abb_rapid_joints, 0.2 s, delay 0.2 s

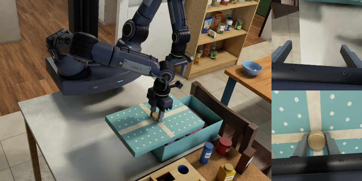R joints -5 66 43 72 -59 76 -34, 529 35 172, 0 -1 -100, 100 4 0, 37. L joints 4 9 -11 131 -29 38 8, 311 296 176, 0 0 -100, 1 -100 0, 110. Torso joints 562. Base. Camera 1202 -579 945, -66 48 -58, 53 84 10
T_ROB_R: MoveAbsJ [-5.1,66.1,43.0,71.9,-58.9,76.2,-33.7], vmax, fine, tool0;
T_ROB_R: g_MoveTo 36.5;
T_ROB_L: MoveAbsJ [4.4,9.4,-11.1,130.6,-29.3,38.0,8.0], vmax, fine, tool0;
T_ROB_L: g_MoveTo 109.7;
Set_torso [561.9];
Set_base [0.0,0.0,0.0];

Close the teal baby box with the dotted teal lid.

T_ROB_R: MoveAbsJ [-15.2,74.0,43.2,59.9,-59.5,79.3,-31.4], vmax, fine, tool0;
T_ROB_R: g_MoveTo 19.7;
T_ROB_L: MoveAbsJ [4.4,9.6,-11.2,130.6,-29.3,37.8,8.0], vmax, fine, tool0;
Set_torso [562.7];
Set_base [-0.3,0.0,0.0];
